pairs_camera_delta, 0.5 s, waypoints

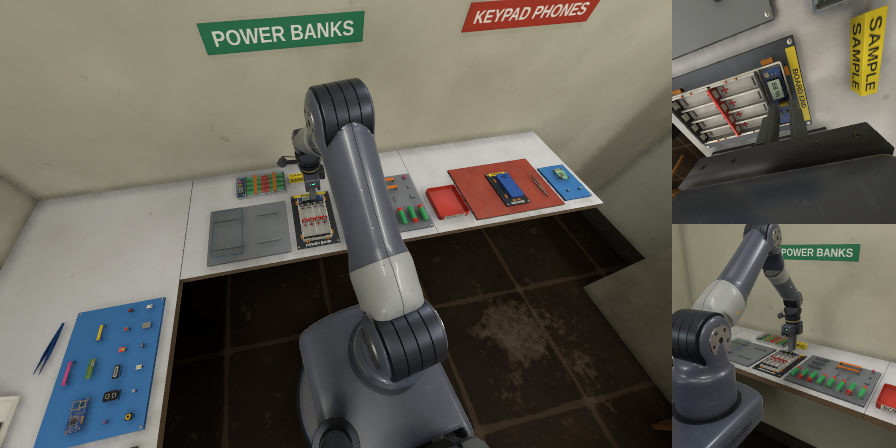R -82 -107 915, 0 56 83, -20 -81 55, 16. Base. Camera 1525, 0 -56 -83

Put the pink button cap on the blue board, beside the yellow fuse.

position x=+175 y=-53 z=+16 rotation rx=+0.5 ry=+0.0 rz=+0.0 grip=+3 | base forward=+0 left=+0 turn_left=+0.0
